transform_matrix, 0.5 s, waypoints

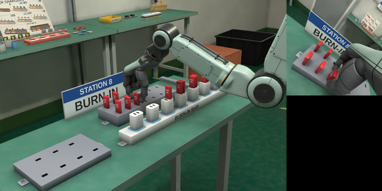R 634 -48 72, 0 0 -100, 95 -33 0, 18, tips 20 31 149, 20 83 150, 8 52 90, -14 48 79. Camera 119 976 540, 40 -84 -38, -91 -42 -3
matrix: 0.326 0.945 -0.002 0.634 0.945 -0.326 -0.002 -0.048 -0.003 -0.001 -1.000 0.072; gripper: 0.018; thumb: 0.020 0.031 0.149; index: 0.020 0.083 0.150; middle: 0.008 0.052 0.090; ring: -0.014 0.048 0.079

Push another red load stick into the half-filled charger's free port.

gripper: 0.008; thumb: 0.020 0.038 0.149; index: 0.020 0.078 0.150; middle: 0.007 0.052 0.089
